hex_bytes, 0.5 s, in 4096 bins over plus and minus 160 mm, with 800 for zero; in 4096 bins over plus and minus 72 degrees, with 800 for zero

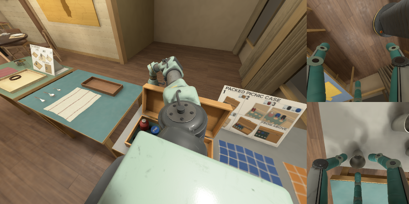R 0 615 722, 0 100 0, -73 0 -69, 60, tips 0 -38 147, 32 19 147, -33 19 147. L -326 283 -592, 0 100 0, 39 0 92, 142, tips 0 82 147, 71 -41 147, -71 -41 147. Base. Head -67 46. Camera 1480, 0 72 70, 100 0 0

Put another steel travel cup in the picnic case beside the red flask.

8048038528008008009EC8008418007CC7D88018417D8801800800800800800800000800800800800800800800800800800800800800800
